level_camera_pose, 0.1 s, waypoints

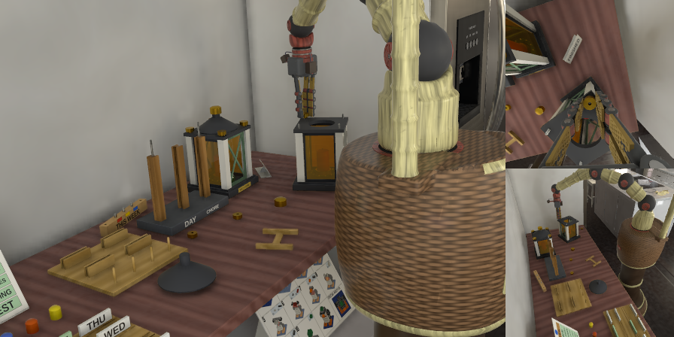R 137 471 2008, 0 100 0, 74 0 67, 25. Base. Camera 697, -2 31 95, 100 7 0
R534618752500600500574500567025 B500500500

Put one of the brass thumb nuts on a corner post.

R534618752500600500590500544013
